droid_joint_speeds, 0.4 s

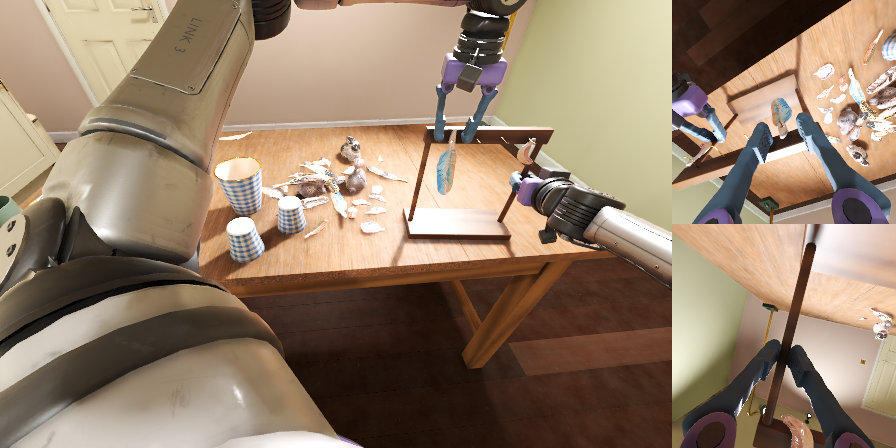R joints 87 -18 -121 32 -140 7 -103, 737 193 143, 73 60 -33, -63 77 0, 11. L joints -54 146 53 72 120 -85 68, 583 301 259, 3 2 -100, -64 77 0, 32. Torso joints 145. Camera 94 63 481, 48 56 -67, 76 -65 0

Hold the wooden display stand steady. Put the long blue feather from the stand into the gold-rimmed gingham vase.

[0.00, 0.00, -0.01, -0.01, 0.01, 0.00, 0.00, 1.00, 0.05, 0.00, -0.08, 0.16, -0.20, 0.18, 0.13, 0.68, 0.000]
